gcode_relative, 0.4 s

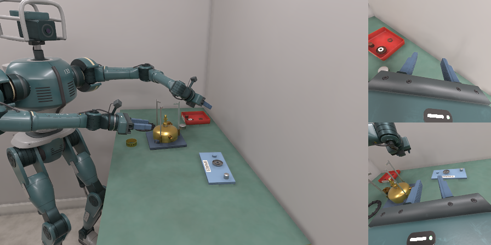R 561 97 203, 58 79 -21, 81 -59 0, 40. L 638 475 204, 30 79 -53, 93 -36 0, 59. Base. Camera 1149 -593 590, -47 79 -38, 85 52 4

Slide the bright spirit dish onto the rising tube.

T2 G91 G1 X-0.3 Y0.3 Z0.0
M100 (base) 10.6 -14.4 0.0
